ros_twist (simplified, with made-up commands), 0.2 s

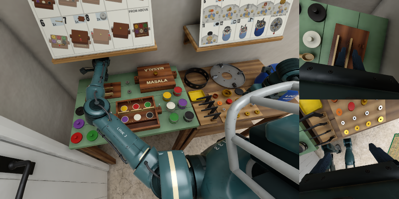R 320 -201 154, 0 0 -100, 0 -100 0, 110. L 559 569 57, -3 43 -90, 100 7 0, 20. Base. Camera 33 263 686, 54 -1 -84, -6 -100 -3

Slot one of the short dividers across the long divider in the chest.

right_twist: {linear: {x: 0.000, y: 0.000, z: 0.000}, angular: {x: 0.00, y: 0.00, z: 0.00}}
right_gripper: {position: 0.110}
left_twist: {linear: {x: 0.007, y: 0.007, z: -0.050}, angular: {x: 0.00, y: 0.00, z: 0.00}}
left_gripper: {position: 0.020}
cmd_vel: {linear: {x: 0.000, y: 0.000}, angular: {z: 0.00}}
